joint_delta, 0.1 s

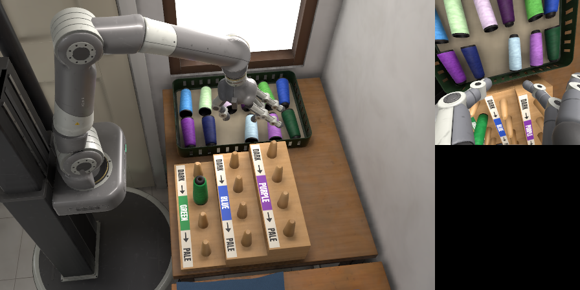R joints -16 8 -3 111 -17 64 11, 536 110 157, 12 3 -99, 96 -26 11, 65, tips 0 -45 176, 30 124 158, 0 43 178, -30 124 158. Torso joints 580. Base. Camera 360 -745 1243, 7 57 -82, 99 -11 1

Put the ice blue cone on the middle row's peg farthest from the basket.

R516544520504608395436501t500500500i500502498m500500500r500501499 B500500500
